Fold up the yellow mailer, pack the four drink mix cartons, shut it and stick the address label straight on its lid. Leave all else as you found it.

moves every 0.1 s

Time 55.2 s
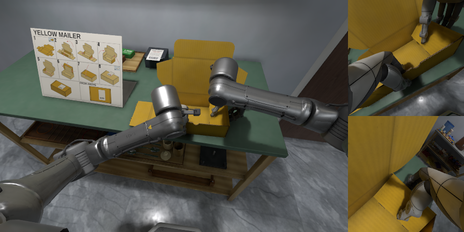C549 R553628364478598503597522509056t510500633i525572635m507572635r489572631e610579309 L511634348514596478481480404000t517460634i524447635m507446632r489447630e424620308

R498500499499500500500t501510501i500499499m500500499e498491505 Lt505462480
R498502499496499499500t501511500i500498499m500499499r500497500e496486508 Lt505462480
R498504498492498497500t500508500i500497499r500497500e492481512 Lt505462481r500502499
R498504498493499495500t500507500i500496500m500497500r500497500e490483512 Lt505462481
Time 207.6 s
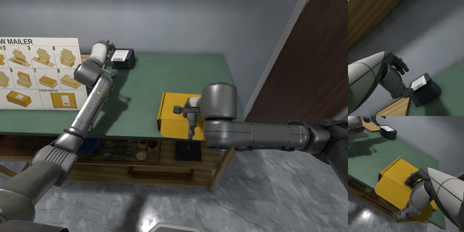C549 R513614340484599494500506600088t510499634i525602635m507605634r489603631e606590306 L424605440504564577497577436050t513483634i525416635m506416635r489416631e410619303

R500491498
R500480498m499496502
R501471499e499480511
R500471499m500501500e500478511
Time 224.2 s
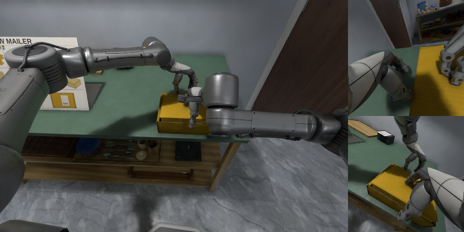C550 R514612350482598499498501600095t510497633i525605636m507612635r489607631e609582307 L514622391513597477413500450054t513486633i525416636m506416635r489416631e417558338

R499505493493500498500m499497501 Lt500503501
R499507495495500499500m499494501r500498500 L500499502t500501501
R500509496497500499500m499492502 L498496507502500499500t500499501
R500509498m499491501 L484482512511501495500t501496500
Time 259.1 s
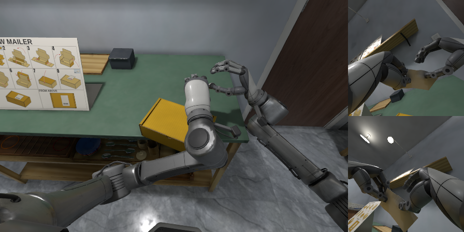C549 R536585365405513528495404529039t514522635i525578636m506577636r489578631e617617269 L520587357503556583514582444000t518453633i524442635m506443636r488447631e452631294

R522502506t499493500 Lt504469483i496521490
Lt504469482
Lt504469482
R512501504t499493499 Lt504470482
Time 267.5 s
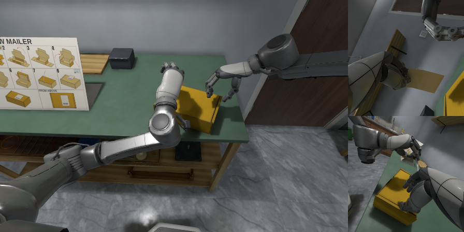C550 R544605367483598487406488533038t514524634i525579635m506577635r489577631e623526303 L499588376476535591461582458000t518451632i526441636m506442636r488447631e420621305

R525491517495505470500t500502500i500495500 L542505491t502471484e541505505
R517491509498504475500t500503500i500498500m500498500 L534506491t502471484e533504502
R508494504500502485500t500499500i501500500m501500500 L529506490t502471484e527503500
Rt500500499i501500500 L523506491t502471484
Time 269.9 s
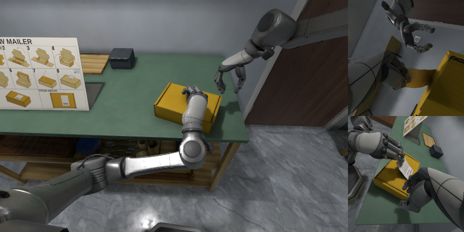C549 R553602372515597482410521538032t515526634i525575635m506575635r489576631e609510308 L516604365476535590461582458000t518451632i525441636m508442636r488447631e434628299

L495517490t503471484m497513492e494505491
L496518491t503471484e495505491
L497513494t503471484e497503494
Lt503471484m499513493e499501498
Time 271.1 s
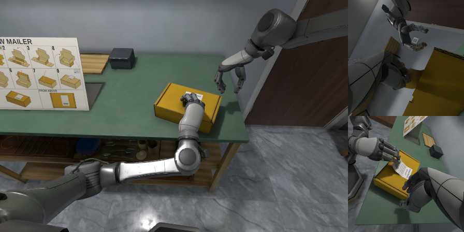C549 R553602372515597482410521538032t515526634i525575635m506575635r489576631e609510308 L514610363479535591460582459000t518451632i525441636m506442636r488447631e430629296

L499501501500504500500t502472484
L499502500t502472484
L499502499t502472484
L499501499t502472484
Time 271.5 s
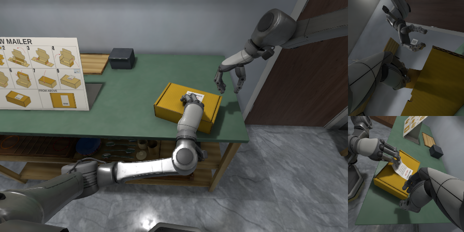C549 R553602372515597482410521538032t515526634i525575635m506575635r489576631e609510308 L514611363482536592458582460000t519451632i525441636m506442636r488447631e427629296

Lt502472484
Lt502472484
Lt502472484
R499499499 Lt502472484
R486501502 Lt502472484
R468503506 Lt502472484
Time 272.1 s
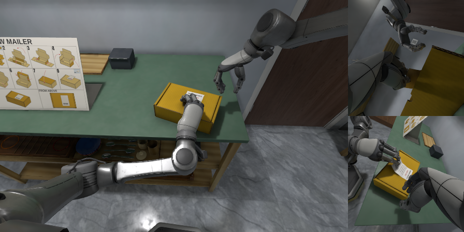C549 R551602373515597482410521538032t515526634i525575635m506574635r489575631e608510309 L514611363482535592458582460000t519451632i525441636m506442636r488447631e427629296

R456504508 Lt502472484
R454504509500499500500 Lt502472484
R460507507 Lt502472485
R469512503 Lt502472485
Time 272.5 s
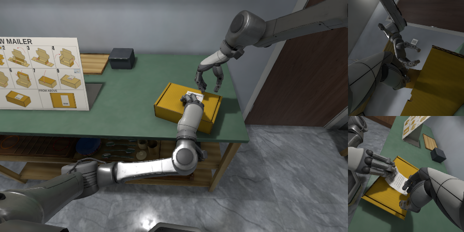C549 R535604376515597482410521537032t515526634i525575635m506574635r489575631e595512317 L514611363482536592458582460000t519451632i525441636m506442636r488447631e428629296

R479515501 Lt502472485
R486517499 Lt502472484
R493516498 Lt502472484
R497512498 Lt502472485
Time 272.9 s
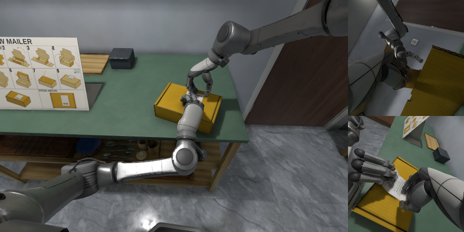C549 R527612377515597482410521537032t515526634i525575635m506574635r489575631e590517320 L514611363482536592458582460000t519451632i525441636m506442636r488447631e427629296

R499509498 Lt501472485
R500507498 Lt501472485
R501505499 Lt501472485
R501505499m501501500 Lt501472484i496520490m499513493
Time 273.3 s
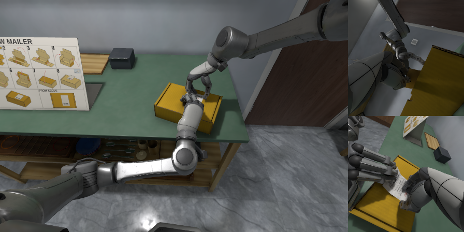C549 R526615377515597482410521537031t515526634i525574635m506573635r489575631e591519321 L514611363482536592458582460000t518451632i525441636m506441636r488447631e427629296

Ri500502501m501502501 L500498500497500501500t501472484
L501498501493500502500t501472484
Ri500504501m500504501r499501500 L501497502489500504500t501472484e506498505
L502496503485500506500t501472484
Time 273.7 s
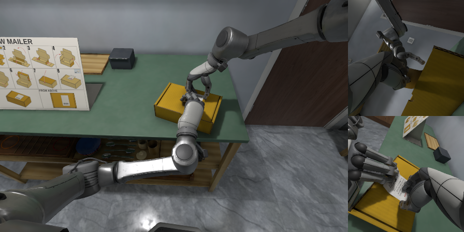C549 R526615377514597483409520537030t515526634i525573635m507573634r489575631e591519321 L515611364481543588455576453000t518451632i525441636m505441636r488447631e429629297

Rm500504502 L502495505482500507500t501472484
Ri500504501m500504502 L502495505481500507500t501472484
Ri500505501m500505502 L502495504483500507500t501472484
Rm500505503r500501501 L502496504485500506500t501472485e517492513
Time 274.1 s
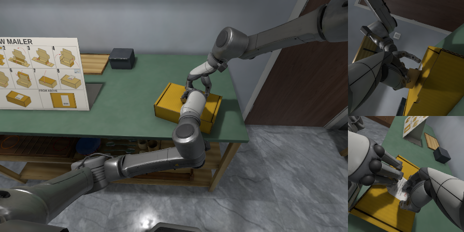C549 R526615377514597483409520537031t515526634i525574635m507573634r488575631e591519321 L515611366475562574448556435000t518451632i525441636m505441636r488447631e436628300

L501497503489500504500t501472485
L501498501492500503500t501472485
Ri501504501m500506503 L500498500t501472484
Lt501472485m500512494
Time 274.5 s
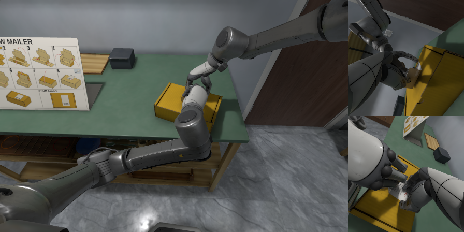C549 R526615377514597483409520537032t515526634i525575636m507573635r488575631e591519321 L516610366472570566445545429000t518451632i525441636m505441636r488447631e440625304

Rm500507503r500502500 Lt501472485
Ri501503500m499507503 Lt500472485
Lt500474487i497518492m500511495
Rm499508503 Lt500488495i499508497m500505498
L499499498t500501500i499500500m499500500
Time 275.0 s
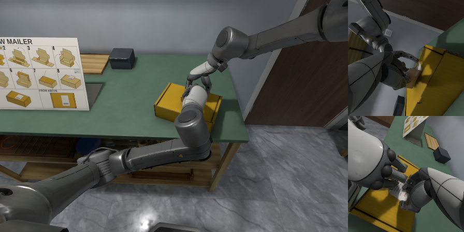C549 R526615377514597483409520537032t515526634i525576635m506573635r488576631e591519321 L516610366472570566445545429000t518451632i527441636m506441636r488447631e440625304

R501505499 L499498497i498499500m500499500r500499500
Ri500501500m500509503r501500500 L498498496
L498498496t500500499i499499500m500499500r500498500
L499498497t500501500i499499500m500498500r500497500
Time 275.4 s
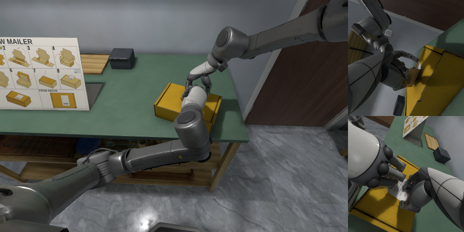C549 R526615377514597483409520537032t515526634i525576635m506573635r489576631e591519321 L515610365472570566445545429000t518453632i526439636m505440636r488446631e440626303

Ri499501501m500510503r500499500 L499498498t499506500i499495499m500494500r500493500
Ri499500501 Lt498512501i500493499m501493499r500488500
L499498499t498514502i500495500r500491500
Rm500510503 Lt497514502i500498500r500493500
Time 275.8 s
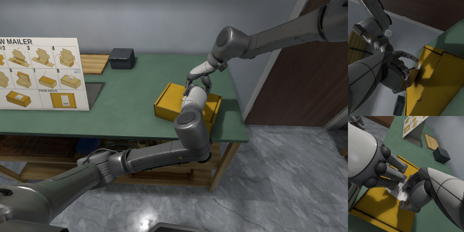C549 R526615377514598483409520538032t515526634i525575635m506575635r489575631e591519321 L515610365472570566445545429012t517462633i525433635m506434635r488435631e440626303

Rm500509503 Lt498512502
hold
hold
L498498497t499505501
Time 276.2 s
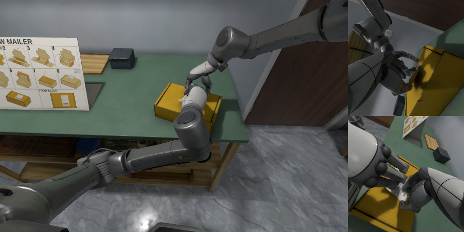C549 R526614377514598483409520538032t515526634i524575635m507575635r489575631e591519321 L515610365472570566445545429020t515469634i525433635m506433635r488432631e440626303

L497498495
L497499493t499503501
L497498493
L497497493t500500501
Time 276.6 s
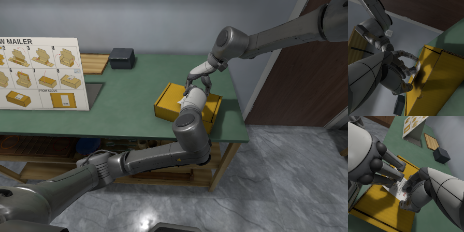C549 R526615377514598483409520538033t515526634i525576636m506575635r489575631e591519321 L514609363472570566445545429023t515472635i525433635m506433635r488432631e439627302

Ri500499500 L498499496t501495499
hold
Rm500509504
Lt500499500
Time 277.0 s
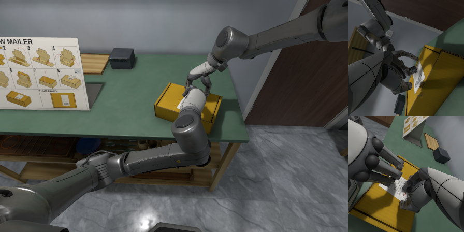C549 R526615377514598483409520538032t515526634i525575636m506575635r489575631e591519321 L514609362472570566445545429018t516467634i525433635m506433635r488432631e439627302

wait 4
L500500500
hold
hold
L482495503489506495500
L465490508479512489500e464495501
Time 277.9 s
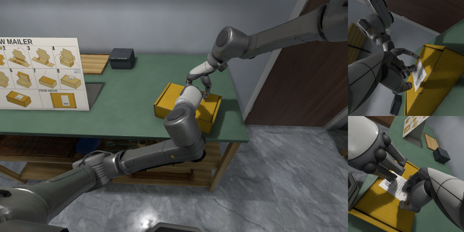C549 R526615377514598483409519537033t515526634i525575636m506576635r489575631e590519321 L509609363479578559443540428017t516467634i525433635m506433635r488432631e436627302

Rm500508504 L461491515475515486500
L468496521474516485500
L476502526473516485500
L481505529473516484500
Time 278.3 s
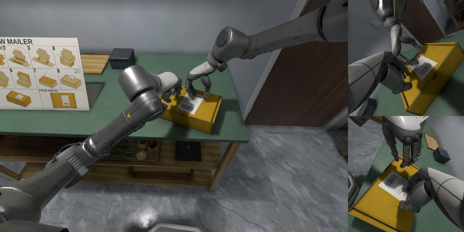C549 R526615377514598483409520538032t515526634i525575636m506575635r489575631e591519321 L498609371508596526433525430017t516467634i525433635m506433635r488432631e421622304

L484506530473516484500
Rm501509504 L485507529474515485500
L490510520483509489500
L496512509492504494500
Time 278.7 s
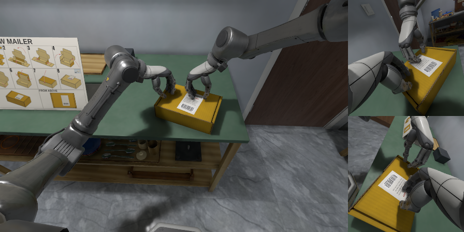C549 R526615377514598483409520538032t515526634i525575636m507574635r489575631e591519321 L494613379527596493425517436017t516467634i525433635m506433635r488432631e414614309

Rm500511504 L499512502
L500509501
R502505497m500511504 L501506500
R501504495
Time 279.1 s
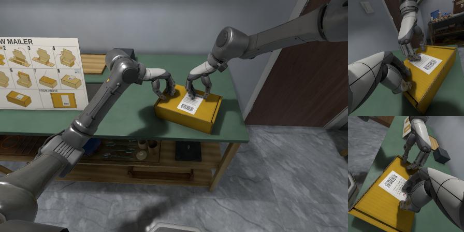C549 R527615377514598484410520538032t515526634i525575636m506575636r489575631e591519321 L494616380528596492424517437017t516466634i525433635m506433635r488432631e414615309

R498504490 L501505500
R495504484
R494504480
R494505479m501509503
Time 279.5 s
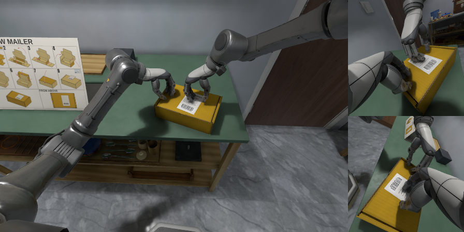C549 R524614371515598484410520538033t515526634i525575636m506576636r489575631e591516320 L494616380528596492424517437017t516466634i525433635m506433635r488432631e414615309

R493505478
R493505478m501508503
R492505480
R491505483
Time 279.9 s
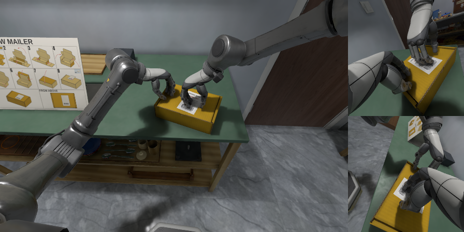C549 R521615364515598484410520538032t515526634i525575636m506575636r489575631e591512319 L494616380528596492424517437017t516466634i525433635m506433635r488432631e414615309

R488504492m501508502
R487504503
R493503512m501509502 Lt500500501
R503502517m501510503
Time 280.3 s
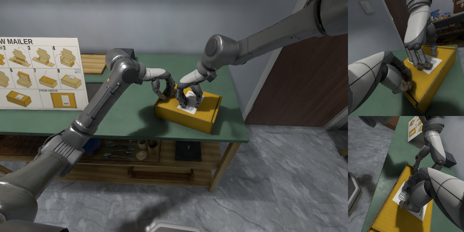C549 R517615366515597483410521537032t515526634i525575636m507575635r489575631e587513321 L494616380528596492424517437016t516465634i525433635m506433635r488432631e414615309

R509502520
R510502521
R510502521
R511502519m499508502 Lt500502500
